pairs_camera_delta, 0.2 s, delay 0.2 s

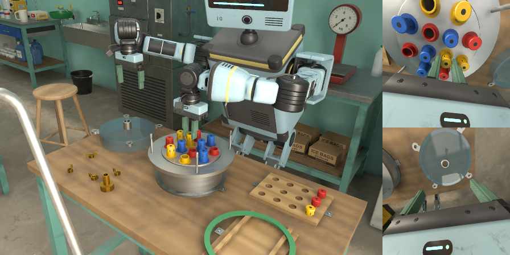R -244 -181 1349, -1 90 43, -79 -28 55, 110. L -4 22 1154, -1 90 44, -79 -28 54, 25. Base. Camera 1522, 1 -90 -43

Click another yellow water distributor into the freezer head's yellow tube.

R: position x=+0 y=+0 z=+0 | L: position x=+0 y=+25 z=+12 grip=-10 | base forward=+0 left=+0 turn_left=+0.0
